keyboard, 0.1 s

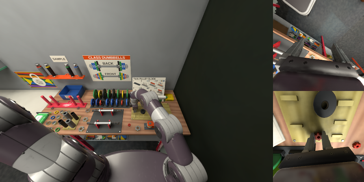R -18 773 515, 0 100 0, 18 0 -98, 24. L -401 638 142, 1 100 0, -91 0 -42, 94. Base. Camera 1541, 0 70 71, 100 0 0

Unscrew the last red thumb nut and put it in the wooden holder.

R> z13
